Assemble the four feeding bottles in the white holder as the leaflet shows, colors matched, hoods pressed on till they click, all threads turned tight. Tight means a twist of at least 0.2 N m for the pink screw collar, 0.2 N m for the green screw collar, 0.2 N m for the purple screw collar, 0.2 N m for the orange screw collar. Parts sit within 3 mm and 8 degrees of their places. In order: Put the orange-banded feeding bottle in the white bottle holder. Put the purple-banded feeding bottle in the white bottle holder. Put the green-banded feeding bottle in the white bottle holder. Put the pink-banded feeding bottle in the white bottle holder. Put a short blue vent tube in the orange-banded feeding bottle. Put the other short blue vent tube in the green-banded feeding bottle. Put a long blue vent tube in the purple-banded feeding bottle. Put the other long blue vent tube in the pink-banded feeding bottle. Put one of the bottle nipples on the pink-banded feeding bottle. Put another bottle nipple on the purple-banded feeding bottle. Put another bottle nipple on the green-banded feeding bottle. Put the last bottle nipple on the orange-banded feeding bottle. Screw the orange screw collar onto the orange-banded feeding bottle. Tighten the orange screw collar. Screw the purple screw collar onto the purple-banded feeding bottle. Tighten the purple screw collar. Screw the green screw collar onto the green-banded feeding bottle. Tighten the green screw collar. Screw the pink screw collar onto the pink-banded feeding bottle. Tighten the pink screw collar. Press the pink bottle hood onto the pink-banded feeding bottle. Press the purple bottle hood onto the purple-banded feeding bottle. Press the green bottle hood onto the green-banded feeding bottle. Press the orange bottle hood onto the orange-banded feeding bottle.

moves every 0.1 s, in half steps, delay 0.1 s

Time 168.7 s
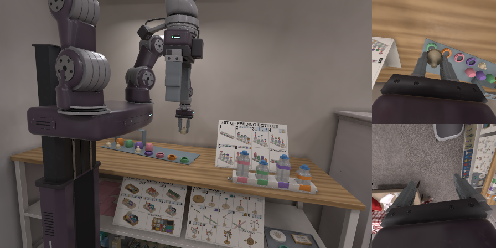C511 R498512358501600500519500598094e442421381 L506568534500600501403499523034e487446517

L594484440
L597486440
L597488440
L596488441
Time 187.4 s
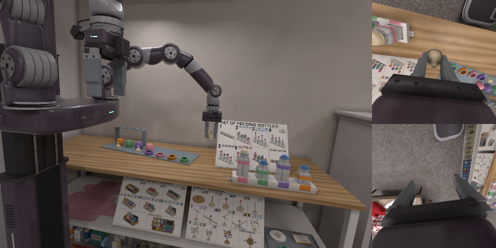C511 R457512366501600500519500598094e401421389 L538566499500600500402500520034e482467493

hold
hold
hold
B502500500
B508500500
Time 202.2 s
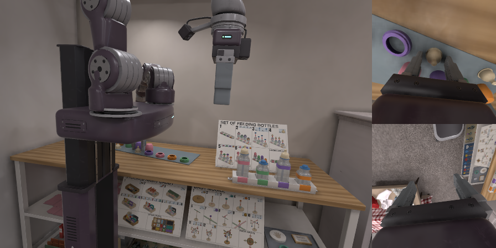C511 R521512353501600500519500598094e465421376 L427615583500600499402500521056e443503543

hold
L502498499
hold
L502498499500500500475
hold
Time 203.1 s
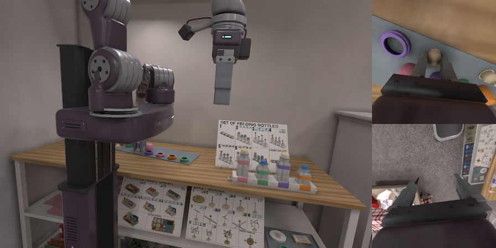C511 R521512353501600500519500598094e465421376 L427616583500600500402500521034e443504543

L517440489
L537422476
L562420463
L580426454
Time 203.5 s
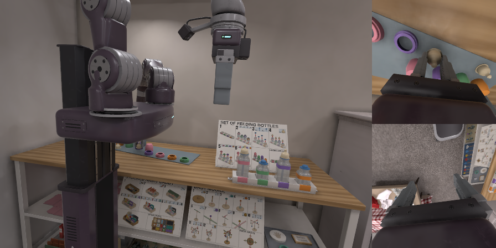C511 R521512354501600500519500598094e465421376 L429608582500600500402499521034e445491543

L587436450
L590444448
L593450445499500498500
L595454444
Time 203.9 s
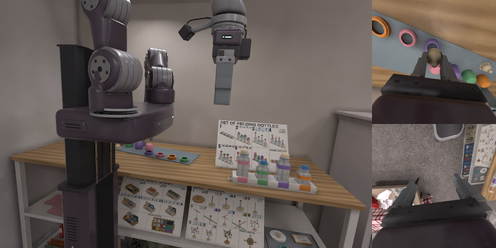C511 R521512353501600500519500598094e465421376 L448592572499600501402499521034e456473540

L596458442
L596462442
L597464441
L598466442
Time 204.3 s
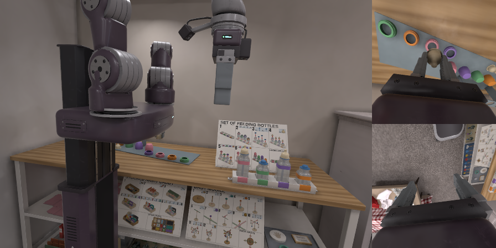C511 R521512353501600500519500598094e465421376 L467584561499600501402499521034e469461535

L598468442
L598472442
L597474441
L598474442
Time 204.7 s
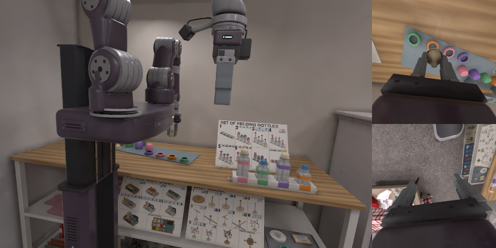C511 R521512353501600500519500598094e465421376 L488577550499600501402499521034e484453528

L598474442
L600476441
L600478441
L600480441
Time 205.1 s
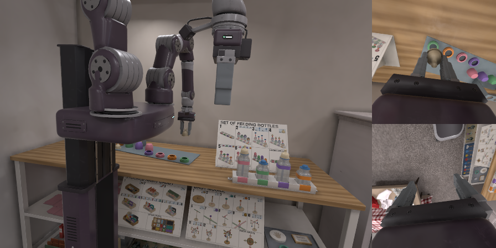C511 R521512353501600500519500598094e465421376 L509572538499600501402499521034e499448519

L600482441
L600484441
L600486441
L599486439
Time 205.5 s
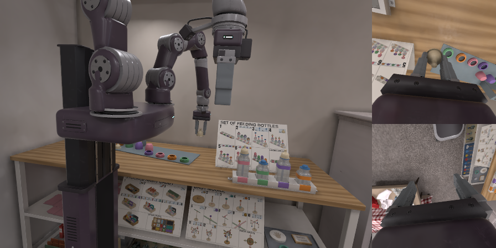C511 R521512353501600500519500598094e465421376 L530568527499600501402499521034e511446508

L600488441
L600490441
L600492441
L600494441
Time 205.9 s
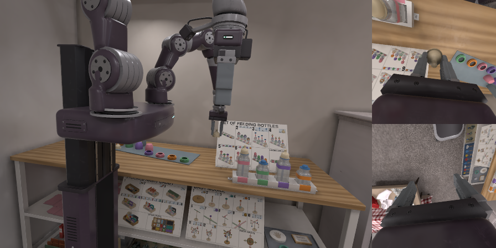C511 R521512353501600500519500598094e465421376 L551566515499600501402499521034e522448499

L600496441
L602500440
L600504441
L600508441
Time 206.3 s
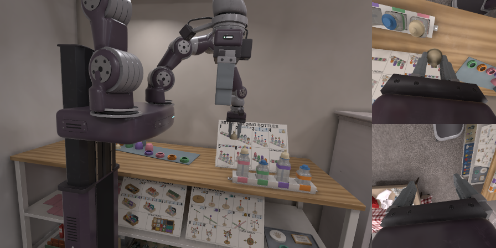C511 R521512353501600500519500598094e465421376 L572566503499600501402499521034e532453491

L598514442
L597526443
L590536448
L572550457
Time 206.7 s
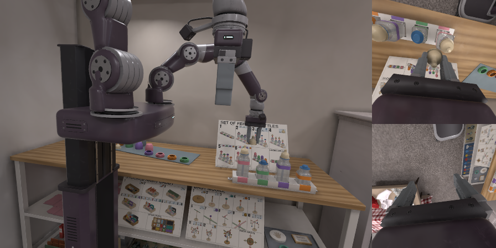C511 R521512353501600500519500598094e465421376 L593569492499600500402499521034e543465484

L550560471
L525560484
R496498500 L507548493
L501526497
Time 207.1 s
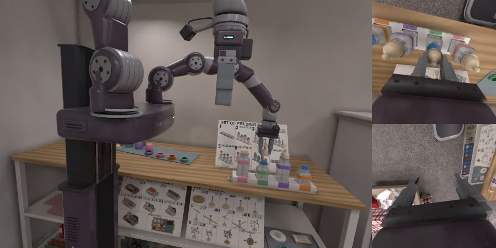C511 R521512353501600500519500598094e465421376 L604581486499600500402499521034e550481480

hold
hold
L497498499
hold
hold
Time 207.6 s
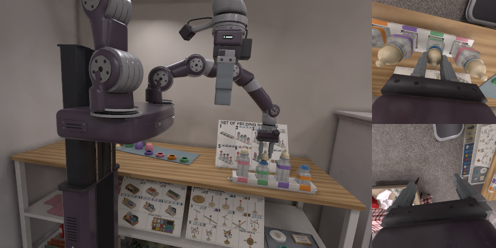C511 R521512353501600500519500598094e465421376 L605584485500600500402500521034e550484480

hold
hold
L494498502
hold
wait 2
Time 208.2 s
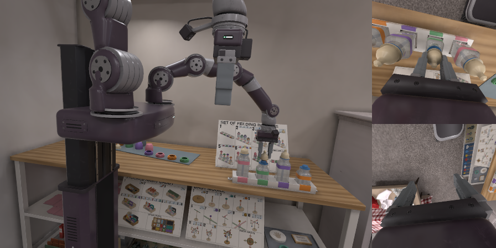C511 R521512353501600500519500598094e465421376 L604585486500600500402500521034e550484481

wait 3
L497504502
L497512502
L497518502
L497518499
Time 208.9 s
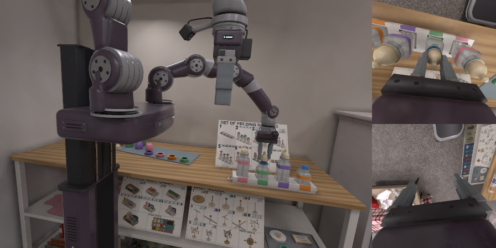C511 R521512353501600500519500598094e465421376 L604586486500600500402500521034e550485481

L497516499
L497514499
hold
hold
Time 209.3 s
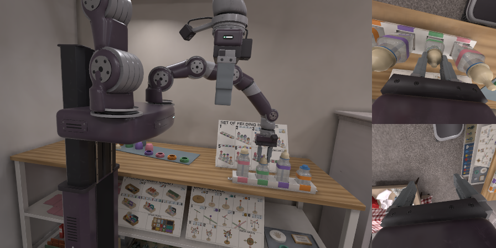C511 R521512353501600500519500598094e465421376 L604590486500600500402500521034e551488481

hold
L497500499500500500522
hold
hold
hold
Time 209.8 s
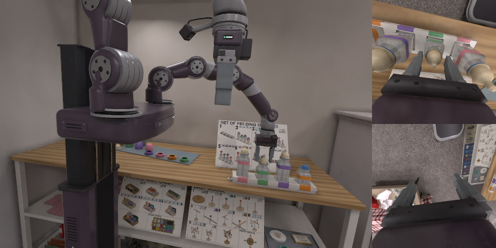C511 R521512353501600500519500598094e465421376 L604590486500600500402500521056e551488481

L498480501
L498450501
L487424506
L469412515
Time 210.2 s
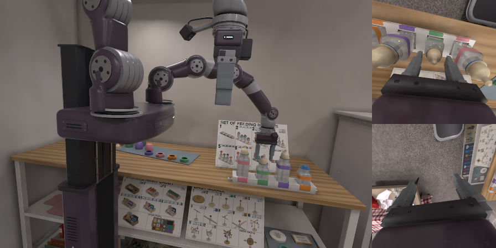C511 R521512353500600500519500598094e465421376 L604588486500600500402500521056e550485481

L450414529
L431426541
L417444548
L408456554
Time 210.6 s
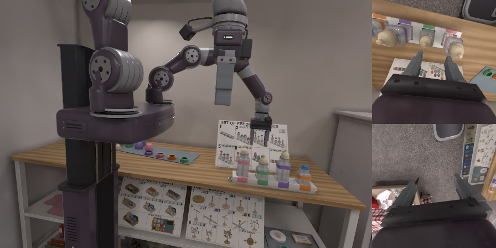C511 R521512353500600500519500598094e465421376 L595569491501600500402501521056e543466484

L406466557
L403474557
L402480558
L402486558
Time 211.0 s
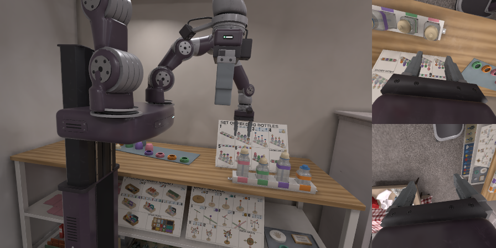C511 R521512353500600500519500598094e465421376 L576562503501600500402501521056e532452490

L402490558
L400492559
L400494559
L401498556
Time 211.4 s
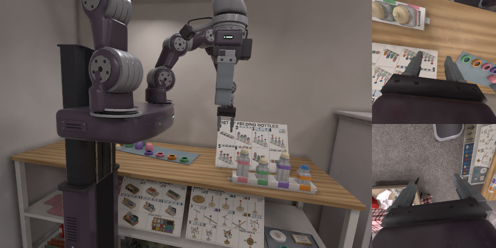C511 R521512353500600500519500598094e465421376 L556560515501600500402501521056e520445497

L402502558501502502500
L402504558
L400506559
L401506556
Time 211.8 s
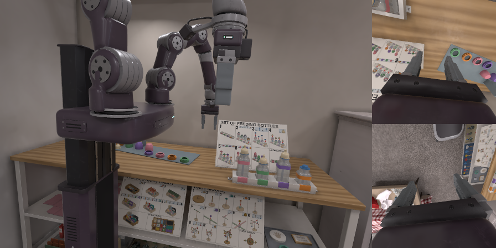C511 R521512353501600500519500598094e465421376 L536560527501600500402501522056e510442505

L401508556
L402510558
L402512558
L403514557
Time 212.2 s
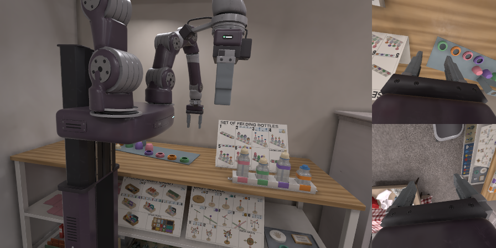C511 R521512353501600500519500598094e465421376 L515562539501600499402501522056e499442513

L403516557
L403518557
L403520557
L403522557
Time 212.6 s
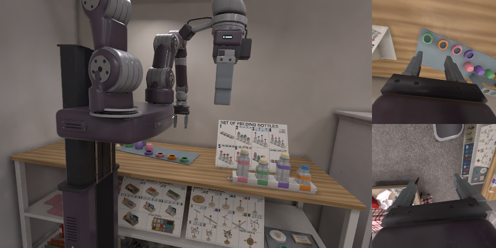C511 R521512353501600500519500598094e465421376 L496565550501600499402501522056e487445522

L403522557
L405524556
L405526556
L407528555
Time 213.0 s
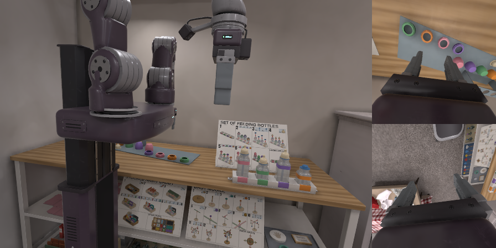C511 R521512353501600500519500598094e465421376 L476570562501600499402501522056e474452530

L407532555501502502500
L407534555
L408538554
L410542552502500503500
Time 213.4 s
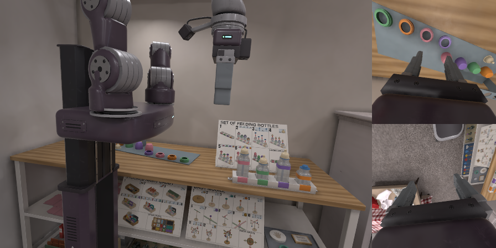C511 R521512353501600500519500598094e465421376 L456577574501600499403501523056e462461537

L411546550
L415552549
L424560544
L434566537
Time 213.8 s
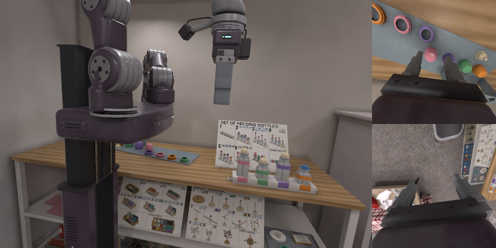C511 R521512353501600500519500598094e465421376 L438587585501600499403501523056e451477542

L452562526
L474552514
L489534505
L497516499
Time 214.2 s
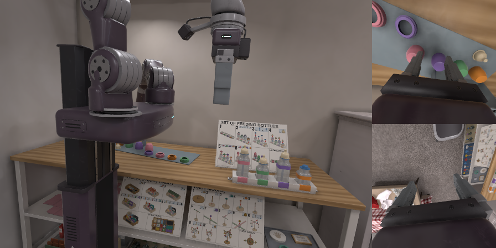C511 R520512354501600500519500598094e465421376 L427600591500600499403501523056e445494544

hold
hold
hold
hold
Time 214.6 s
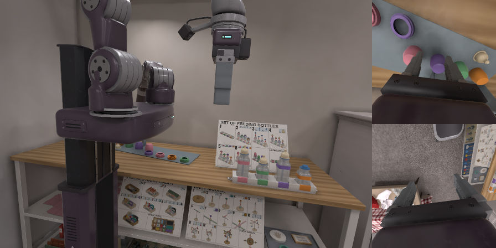C511 R521512353501600500519500598094e465421376 L427602591500600500403500523056e445496544

hold
L502498496
L504498495
hold
L502498499
hold
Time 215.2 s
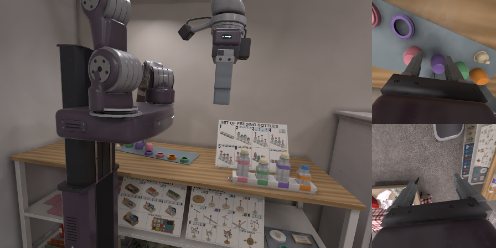C511 R521512353501600500519500598094e465421376 L427602590500600500403500523056e445496544

B499500500
B492500500
B480500500
B466501500
